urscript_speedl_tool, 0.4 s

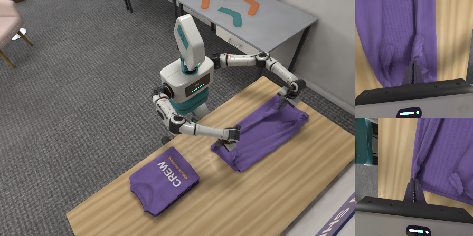R 142 1274 682, -25 91 32, 58 40 -71, 3. L 569 1236 903, -9 99 12, -60 -16 78, 3. Base. Camera 2097, -7 82 57, 100 8 0

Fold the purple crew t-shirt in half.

speedl(in_tool([0.000, 0.028, 0.021, 0.14, 0.01, 0.24]), a=5) # right
rq_move(253) # right
speedl(in_tool([0.001, -0.068, 0.083, -0.04, 0.00, 0.00]), a=5) # left
rq_move(254) # left
set_base([0.000, 0.000, 0.000])
